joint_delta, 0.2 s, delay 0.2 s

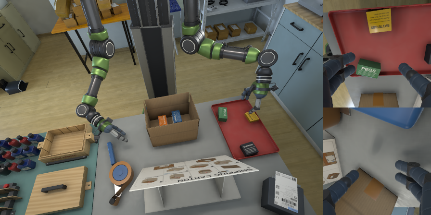R joints 13 2 63 85 -68 88, 488 -117 839, 12 63 -77, -63 -55 -55, 60, tips 0 -40 146, 12 38 147, -12 38 146. L joints 66 -3 97 38 -80 122, 305 528 916, 2 -15 -99, 99 11 0, 73, tips 0 45 145, 12 -44 146, -12 -44 146. Torso joints 782. Base. Camera 861 216 1611, -59 -15 -79, -11 99 -11

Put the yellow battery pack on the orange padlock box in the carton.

R500500500500500500501t500500500i500501500 L535557343496638507501t500501500i500500500m500500500 B500500500
